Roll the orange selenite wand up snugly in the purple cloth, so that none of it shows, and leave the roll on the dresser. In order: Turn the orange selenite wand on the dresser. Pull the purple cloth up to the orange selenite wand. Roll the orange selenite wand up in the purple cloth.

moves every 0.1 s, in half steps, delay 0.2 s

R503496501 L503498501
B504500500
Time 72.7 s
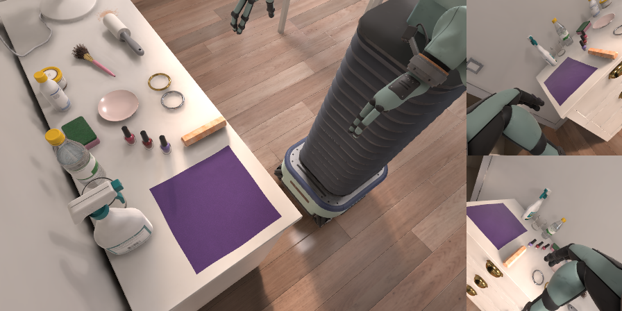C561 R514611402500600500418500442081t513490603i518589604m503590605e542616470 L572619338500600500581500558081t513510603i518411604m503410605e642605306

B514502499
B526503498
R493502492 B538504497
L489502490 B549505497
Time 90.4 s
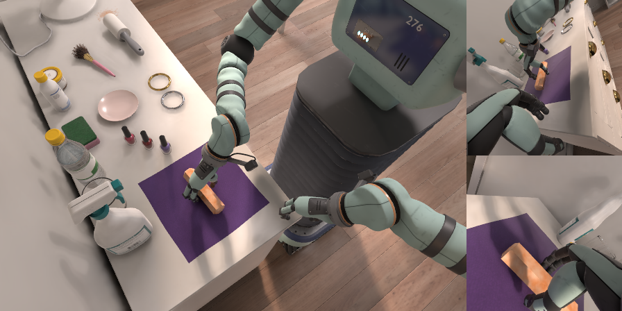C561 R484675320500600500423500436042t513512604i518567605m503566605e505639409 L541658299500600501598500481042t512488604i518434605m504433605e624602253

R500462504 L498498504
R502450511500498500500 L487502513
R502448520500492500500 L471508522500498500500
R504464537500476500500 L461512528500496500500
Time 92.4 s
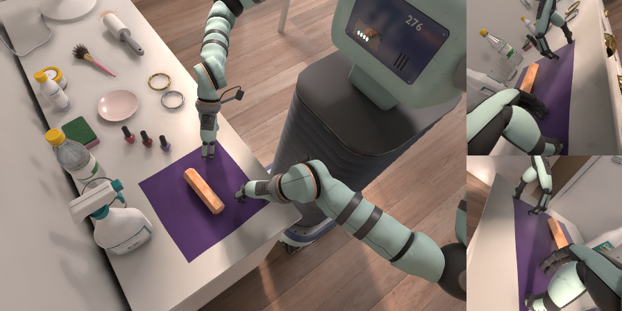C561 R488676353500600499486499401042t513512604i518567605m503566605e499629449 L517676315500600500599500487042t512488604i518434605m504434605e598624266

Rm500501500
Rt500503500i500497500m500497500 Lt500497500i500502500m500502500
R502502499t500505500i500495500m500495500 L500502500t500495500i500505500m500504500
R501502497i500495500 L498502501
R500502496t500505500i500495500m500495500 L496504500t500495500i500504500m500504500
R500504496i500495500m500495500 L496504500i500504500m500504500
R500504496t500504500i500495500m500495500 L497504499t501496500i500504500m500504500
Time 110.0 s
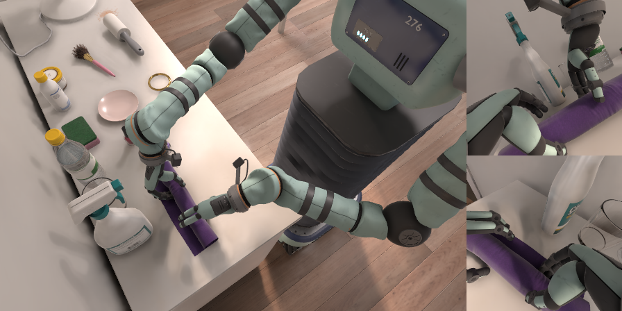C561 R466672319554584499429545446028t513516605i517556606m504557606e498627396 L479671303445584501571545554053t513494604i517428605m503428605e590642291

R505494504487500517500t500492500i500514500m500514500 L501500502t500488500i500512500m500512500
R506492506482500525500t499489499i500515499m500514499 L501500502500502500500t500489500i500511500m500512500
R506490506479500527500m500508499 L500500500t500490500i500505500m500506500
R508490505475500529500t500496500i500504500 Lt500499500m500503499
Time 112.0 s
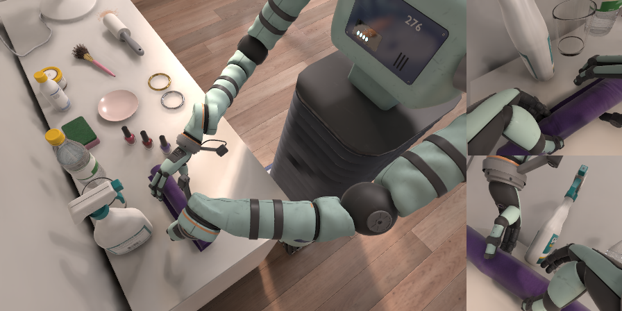C561 R464672318487584447429455446053t513507605i518572605m503572605e517648421 L475672301513584553571455554030t514486605i519443606m503442605e561619291

R502498499t500511500i500488500m500488500 L504494502489500513500t499510500i499483500m500483500
R502500499t500511500i500489500m500488500 L505490501485500518500t499514500i500483500m500483500
Rt500511500i500495500m500495500 L505488501483500522500m500490499
Rt500501499m500499499 L505478501482500525500t500505499i500496499
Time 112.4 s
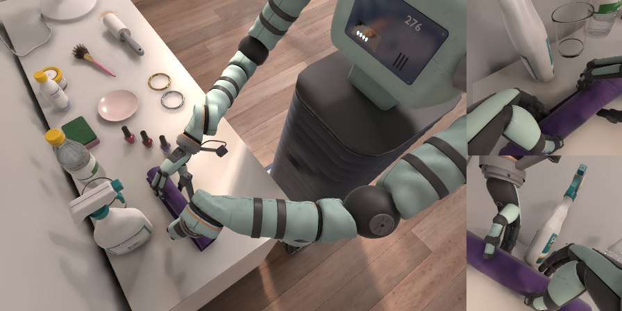C561 R463672318486583447429454447033t513515605i517560605m503561605e518648421 L475672301509586550573460555040t513487605i518435606m503434606e564621290

R502500499502500496500t501511497i500493498m500495498 L508468505482500525500
R497498495513500483500t501517496i500488497m500492498 L516452504483500522500
R491494493525502468500t502522495i500486496m500491498e445464475 L529440506485500521500
R488494491535500453500e431448455 L552434509487500517500
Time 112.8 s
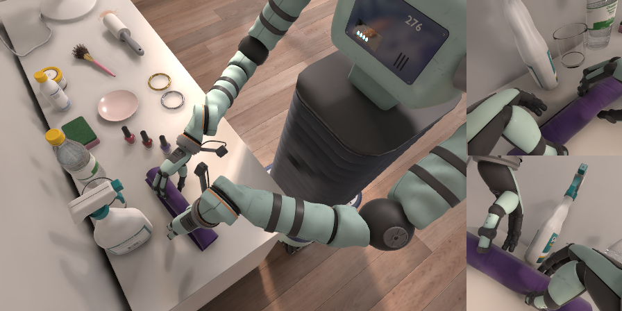C561 R463672318489585448428457446031t512515605i518557606m503559605e515647419 L476667301492593536579484560061t513497604i518424605m503424605e573626284

R487496489543500444500 L573432510489500513500
R488498491547500442500 L588436510493500509500
R489502490545500443500 L592442510e557506466
R491502489539498449500 L582454509
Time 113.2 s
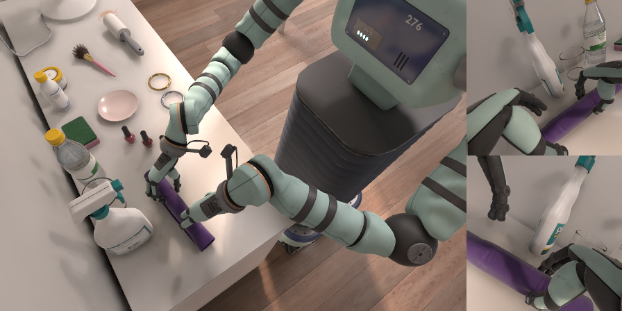C561 R461672316521594473420501441030t512515605i519556606m503558606e501634406 L488653302479594527579500561061t513497604i518424605m503424605e586630278

R493502492532498460500 L567466506
R497498499519500477500 L538480505
L515492505
hold
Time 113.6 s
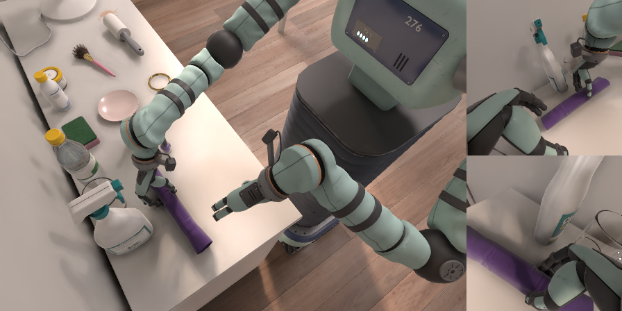C561 R460673315552585496427542445030t513515605i519556606m503558606e497621391 L503644304478594526579501561061t513497604i518424605m503424605e593630274

R502496503
hold
hold
R504496502
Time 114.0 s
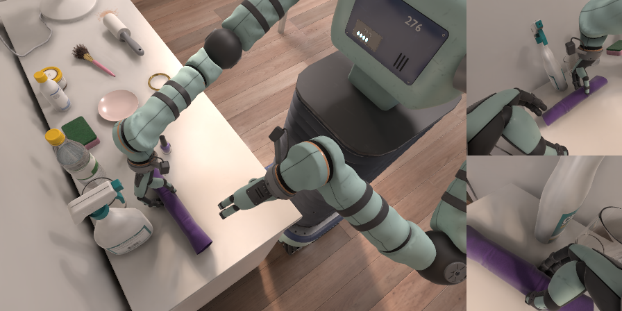C561 R460673315554584498429545447030t513515605i519556606m503558606e496619389 L505644304479594527580500561061t513497604i518424605m503424605e594630273

L501498502
hold
hold
hold
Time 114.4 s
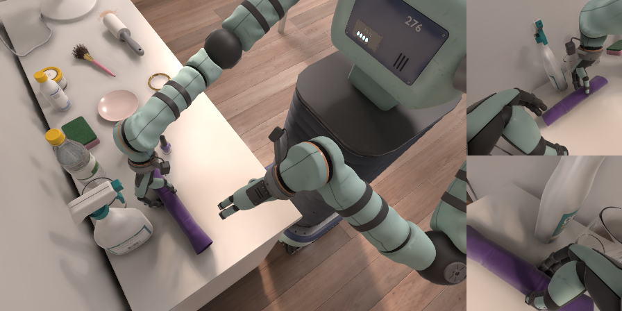C561 R460673315554584498428545447030t513515605i519556606m503558606e496619389 L505644304479594527580500561061t513497604i518424605m503424605e594630273

Rt501519496i499490497m500494498
R502494503498500501500t501507499i499501500m500503500
R502492503494500506500t500493500i500515500m500514500
R505490504491500512500t500488500i500518500m500517500
R505490504485500518500t500486500i500517499m500513499
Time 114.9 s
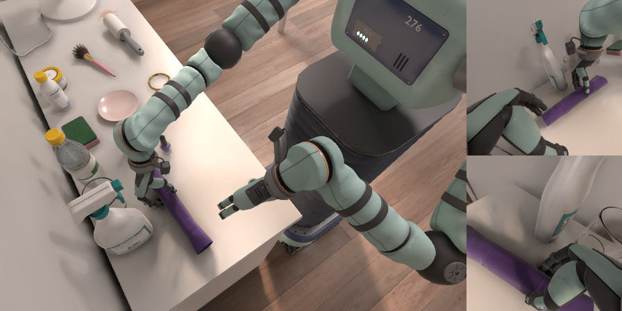C561 R460673315554584498428545447030t513515605i518557606m503559606e496620389 L505644304479594527580500561061t513497604i518424605m503424605e594630274

R505488504483500522500t500492499i499508499m501507499
R505478504482500525500
R504466507481500523500
R509452515482498520500i500499500
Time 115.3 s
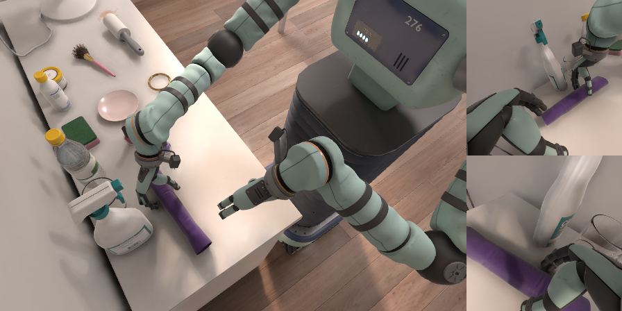C561 R460671315540591488423527442060t513503604i518576605m503576605e498629400 L505644304479594527580500561061t513497604i518424605m503424605e594630274

R514440527484498519500m500499500
R523434549487500517500
R530430569489500513500
R535434582493500509500
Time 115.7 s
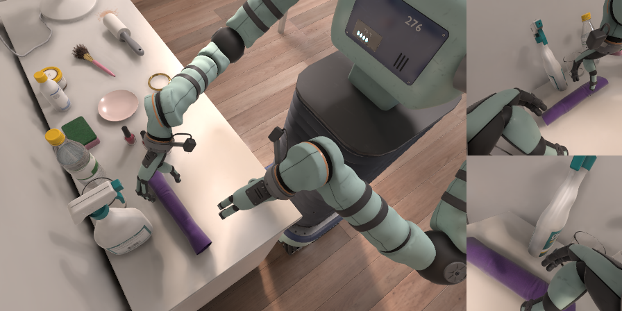C561 R461662318527594478421508440061t513503604i518576605m504576605e499633408 L505644304479594527580500561061t513497604i518424605m503424605e594630274

R535444586
R532456576 L501498502
R525466562
R514480536
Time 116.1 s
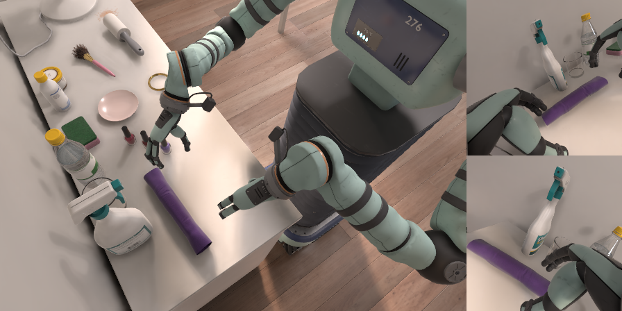C561 R469647336519594472420499440060t513503604i518575605m504575605e500637429 L505644304479594527580500561061t513497604i518424605m503424605e594630274

R506492513
hold
hold
hold
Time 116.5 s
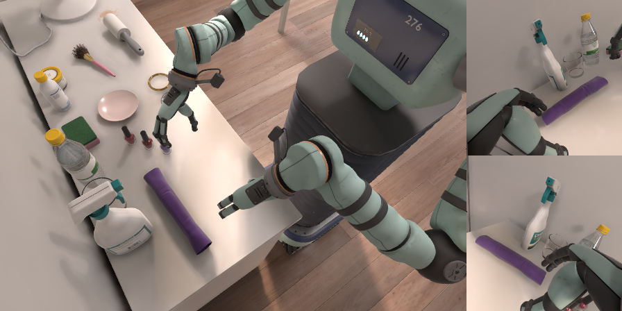C561 R471644343520594472420499440060t513503604i518575605m504575605e501636433 L505644304479594527580500561061t513497604i518424605m503424605e594630274

hold
hold
hold
hold
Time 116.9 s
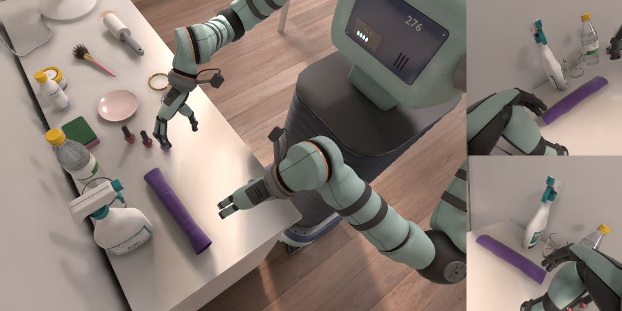C561 R471644343520594473420500440060t513503604i518575605m504575605e500636433 L505644304479594527580500561061t513497604i518424605m503424605e594630274

hold
hold
hold
hold
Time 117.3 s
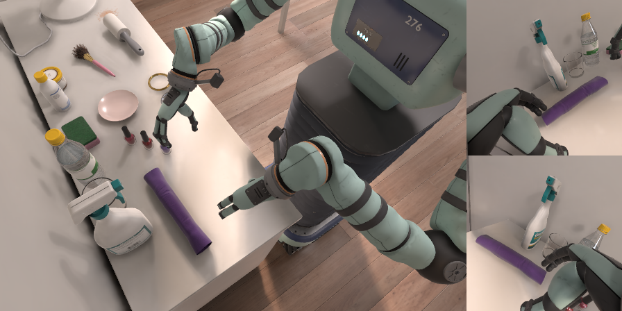C561 R471644343520594473420500440060t513503604i518575605m504575605e500636433 L505644304479594527580500561061t513497604i518424605m503424605e594630274

done
